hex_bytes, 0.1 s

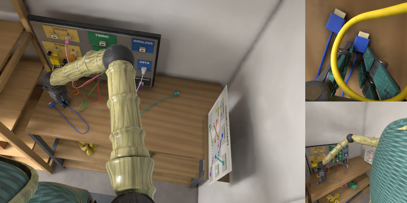R -430 1175 682, -4 100 3, 53 0 85, 21. Camera 1954, 7 85 52, 100 -8 0

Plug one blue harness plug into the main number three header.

800800800800800800FF8
